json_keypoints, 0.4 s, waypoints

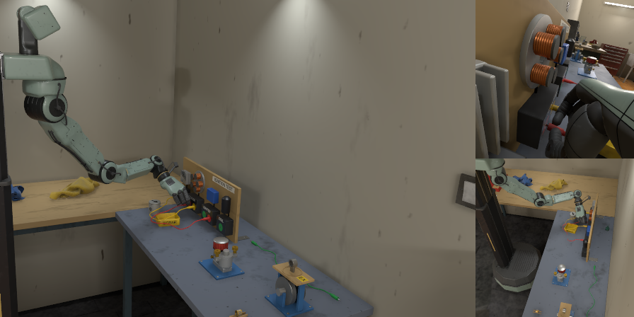R 728 133 54, 43 -16 -89, -4 -99 16, 0, tips 20 43 129, 25 67 131, 8 54 76, -13 51 68. Base. Camera -209 -1762 830, 52 82 -24, 85 -52 7
{"arm": {"points": [676.6, 151.9, 160.5, 728.1, 142.7, 52.1, 727.2, 123.0, 55.2], "thumb": [20.3, 42.6, 129.4], "index": [24.6, 67.1, 130.8], "middle": [8.4, 53.7, 75.9], "ring": [-13.4, 51.4, 67.5]}, "base": [0.0, 0.0, 0.000]}

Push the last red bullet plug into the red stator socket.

{"arm": {"points": [689.9, 152.2, 159.5, 741.8, 143.4, 51.2, 741.0, 123.7, 54.3], "thumb": [25.2, 66.6, 113.4], "index": [29.5, 44.1, 114.8], "middle": [8.3, 54.3, 75.4], "ring": [-13.4, 51.4, 67.6]}, "base": [-0.1, 0.0, 0.000]}
